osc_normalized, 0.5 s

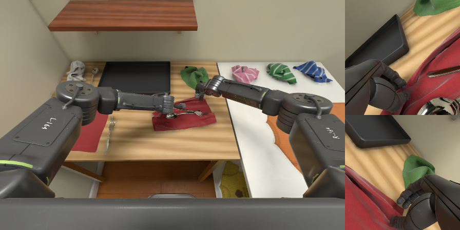R 639 -145 884, 1 0 -100, 97 26 1, 22, tips 13 22 104, 17 57 105, 3 57 105, -11 55 102, -23 56 92. L 569 40 863, 1 0 -100, -97 -26 -1, 0, tips 14 -39 101, 18 -50 106, 3 -44 103, -10 -42 102, -23 -43 92. Base. Head 0 57. Camera 123 -1 1503, 54 0 -84, 0 -100 0

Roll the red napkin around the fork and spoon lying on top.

[-0.028, 0.009, 0.000, 0.000, 0.000, 0.000, 0.05, -0.001, -0.028, 0.000, 0.000, 0.023, 0.000, 0.000, 0.022, 0.000, -0.005, 0.046, 0.000, 0.001, 0.039, 0.000, 0.000, 0.000, 0.000, 0.000, 0.000, 0.000, 1.00, 0.000, 0.000, 0.000, 0.000, 0.000, 0.000, 0.000, 0.000, 0.000, 0.000, 0.000, 0.000, 0.000, 0.000, 0.000, 0.000, 0.000, 0.000, 0.000, 0.000]
